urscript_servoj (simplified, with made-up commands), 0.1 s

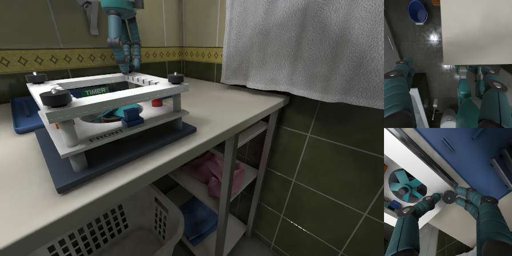R joints 107 67 -64 96 92 -95 93, 556 -211 852, 2 0 -100, 77 -64 1, 28, tips 0 -23 145, 12 23 147, -12 22 146. L joints 76 82 -18 131 -75 111 -21, 382 269 904, 0 0 -100, 0 -100 0, 126, tips 0 75 145, 12 -74 147, -12 -74 147. Torso joints 341. Base. Head -40 26. Camera 160 -59 893, 69 -58 -44, -64 -77 0
right: servoj([1.8735, 1.1734, -1.1180, 1.6754, 1.6143, -1.6604, 1.6252])
right: rq_move(198)
right: set_thumb([0.000, -0.023, 0.145])
right: set_index([0.012, 0.023, 0.147])
right: set_middle([-0.012, 0.022, 0.146])
left: servoj([1.3311, 1.4345, -0.3085, 2.2823, -1.3113, 1.9384, -0.3632])
left: rq_move(0)
left: set_thumb([0.000, 0.075, 0.145])
left: set_index([0.012, -0.074, 0.147])
left: set_middle([-0.012, -0.074, 0.147])
set_torso([0.341])
set_base([0.000, 0.000, 0.0000])
set_head([-0.6997, 0.4513])

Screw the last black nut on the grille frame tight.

right: servoj([1.8610, 1.1724, -1.1035, 1.6813, 1.6037, -1.6676, 1.1135])
right: set_index([0.012, 0.022, 0.147])
right: set_middle([-0.012, 0.023, 0.147])
left: servoj([1.3284, 1.4335, -0.3099, 2.2831, -1.3139, 1.9369, -0.3638])
set_base([0.000, 0.000, -0.0003])
